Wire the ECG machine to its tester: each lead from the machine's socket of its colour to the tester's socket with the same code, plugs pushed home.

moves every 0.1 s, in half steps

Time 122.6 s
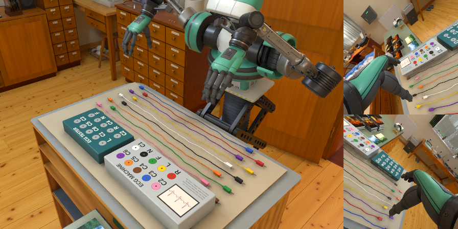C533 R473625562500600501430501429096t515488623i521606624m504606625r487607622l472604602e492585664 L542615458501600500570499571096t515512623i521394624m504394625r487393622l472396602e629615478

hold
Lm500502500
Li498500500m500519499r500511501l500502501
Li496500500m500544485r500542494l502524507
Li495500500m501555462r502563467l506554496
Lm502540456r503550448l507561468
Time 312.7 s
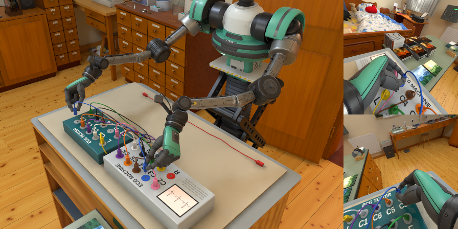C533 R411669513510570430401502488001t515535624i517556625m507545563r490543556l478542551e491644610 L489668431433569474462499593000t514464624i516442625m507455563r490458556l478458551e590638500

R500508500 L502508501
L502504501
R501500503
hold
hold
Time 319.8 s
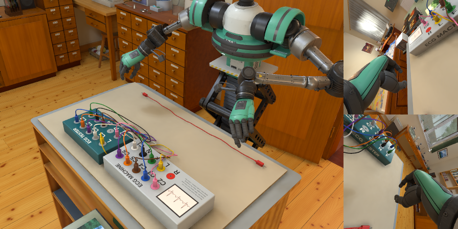C533 R459662571471592526418490444014t515527624i515568626m506543574r490540566l478539559e487641655 L567660453524590465552519583014t515474624i515432625m506457575r490460566l479461559e652621489

R564550555543488516500 L577548535490524455500
R559566548543488516500 L564562538490524455500
R553576541541488517500 L553572541490524457500
R547574536531490513500 L544576541492520465500
R540566533521494508500 L539570539496514476500
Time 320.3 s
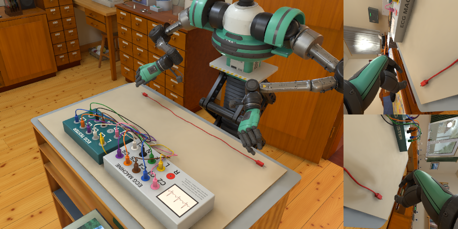C533 R473679584455574550425499434014t515527624i515568626m506543574r490540566l478539559e491643659 L583677462546574451572502570014t515474624i515432625m506457575r490460566l479461559e660619493

R530552526512496503500 L532556531497506488500
R522538519 L524540523500502496500
R513522511 L514524513
R506510505 L506512505
L502506501
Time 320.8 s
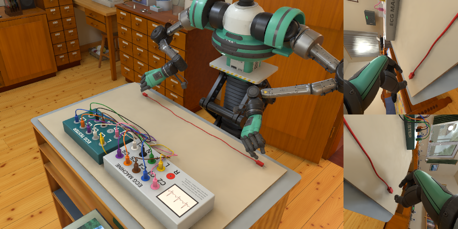C533 R477686588453572551426500433014t515527624i515568626m506543574r490540566l478539559e493645661 L587685467547572449573500568014t515474624i515432625m506457575r490460566l479461559e662621495

R502502501 L502502501
hold
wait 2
R500508500 L501508498
R499518502 L502516496
R499524502500502500500 L504524495498500499500
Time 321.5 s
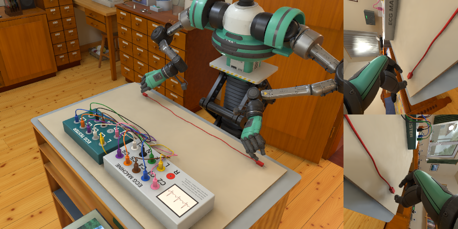C533 R477688588454572552426500433014t515527624i515568626m506543574r490540566l478539559e494645661 L588687466547572450573500568014t515474624i515432625m506457575r490460566l479461559e662621495

R500526500 L504526497
R500524500 L502524501
R500518500e498500499 L500518500
R500510500 L500510500
R500504500 L500504500
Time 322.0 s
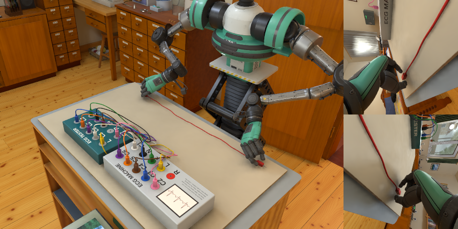C533 R477693588454572552425500433014t515527624i515568626m506543574r490540566l478539559e494646661 L588692466548572449573500568014t515474624i515432625m506457575r490460566l479461559e661624495

L500502500
hold
R500500500
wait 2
Rt500502500i500496500 Lt500497500i500503500
Rt500504500i500494500 Lt500495500i500505500
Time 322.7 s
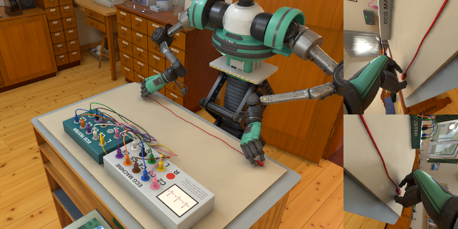C533 R477693588454572552425500433013t515527624i515567626m506543574r490540566l478539559e494646661 L588692466548572449573500568014t515473624i515433625m506457575r490460566l479461559e661624495

Rt500504500i500494500 Li500505500
Rt500504500i501494500 Lt500496500i500505500
Rt500503500i501494500 Lt500496500i501505500
Rt500503500i501494500 Lt500496500i501505500
Rt500504500i501493499 Lt500496500i501506500
